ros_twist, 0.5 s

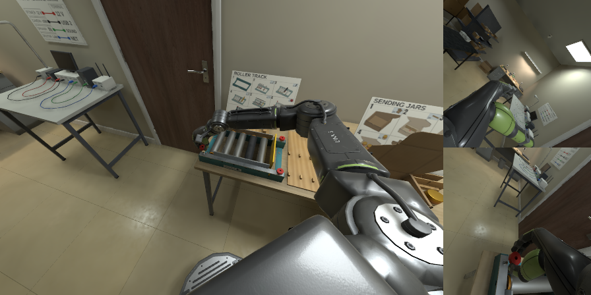R 581 -163 98, 0 0 -100, 89 45 0, 23, tips 15 27 124, 24 64 125, 7 65 126, -10 43 56, -22 42 51. L 382 342 621, 99 -15 3, -14 -99 -2, 96, tips 15 12 123, 21 -106 124, 4 -106 125, -13 -107 122, -28 -104 102. Base. Head -26 47. Camera 94 -34 624, 61 -30 -73, -43 -90 0

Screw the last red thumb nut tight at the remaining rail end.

right_twist: {linear: {x: -0.023, y: 0.003, z: -0.007}, angular: {x: 0.00, y: 0.00, z: 0.00}}
right_gripper: {position: 0.007}
right_thumb: {thumb_x: 0.000, thumb_y: 0.000, thumb_z: 0.000}
right_index: {index_x: 0.000, index_y: 0.000, index_z: 0.000}
right_middle: {middle_x: 0.000, middle_y: 0.000, middle_z: 0.000}
right_ring: {ring_x: 0.000, ring_y: 0.000, ring_z: 0.000}
right_little: {little_x: 0.000, little_y: 0.000, little_z: 0.000}
left_twist: {linear: {x: 0.000, y: 0.000, z: 0.000}, angular: {x: 0.00, y: 0.00, z: 0.00}}
left_gripper: {position: 0.096}
left_thumb: {thumb_x: 0.000, thumb_y: 0.000, thumb_z: 0.000}
left_index: {index_x: 0.000, index_y: 0.000, index_z: 0.000}
left_middle: {middle_x: 0.000, middle_y: 0.000, middle_z: 0.000}
left_ring: {ring_x: 0.000, ring_y: 0.000, ring_z: 0.000}
left_little: {little_x: 0.000, little_y: 0.000, little_z: 0.000}
cmd_vel: {linear: {x: 0.000, y: 0.000}, angular: {z: 0.000}}
head: {pan: 0.00, tilt: 0.00}
